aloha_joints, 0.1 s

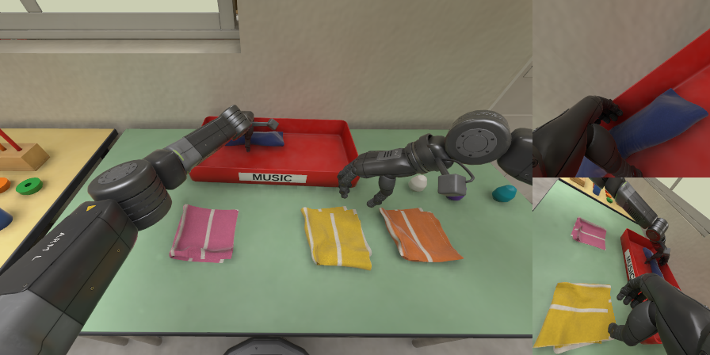R joints 101 69 -92 116 104 -54 -16, 439 -208 122, -3 4 -100, 50 86 2, 41, tips 15 19 125, 21 75 126, 4 75 125, -13 76 122, -28 78 110. L joints 83 4 -78 35 35 -40 49, 790 61 33, 30 -2 -95, -95 3 -30, 90, tips 15 14 121, 21 -93 126, 4 -90 126, -12 -93 122, -28 -94 107. Torso joints 206. Base. Head 0 40. Camera 141 -1 512, 68 0 -74, 0 -100 0
[1.447, 0.061, -1.359, 0.619, 0.611, -0.700, 0.851, 0.94, 0.015, 0.014, 0.121, 0.021, -0.093, 0.126, 0.004, -0.090, 0.126, -0.012, -0.093, 0.122, -0.028, -0.094, 0.107, 1.771, 1.200, -1.609, 2.023, 1.820, -0.947, -0.273, 0.43, 0.015, 0.019, 0.125, 0.021, 0.075, 0.126, 0.004, 0.075, 0.125, -0.013, 0.076, 0.122, -0.028, 0.078, 0.110, 0.206, 0.000, 0.000, 0.000, 0.001, 0.698]

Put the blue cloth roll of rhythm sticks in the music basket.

[1.455, 0.051, -1.351, 0.596, 0.642, -0.708, 0.814, 1.00, 0.015, 0.016, 0.121, 0.021, -0.098, 0.126, 0.004, -0.105, 0.125, -0.012, -0.098, 0.122, -0.028, -0.099, 0.105, 1.771, 1.200, -1.609, 2.023, 1.820, -0.947, -0.273, 0.43, 0.015, 0.019, 0.125, 0.021, 0.075, 0.126, 0.004, 0.075, 0.125, -0.013, 0.076, 0.122, -0.028, 0.078, 0.110, 0.206, 0.000, 0.000, 0.000, 0.002, 0.698]
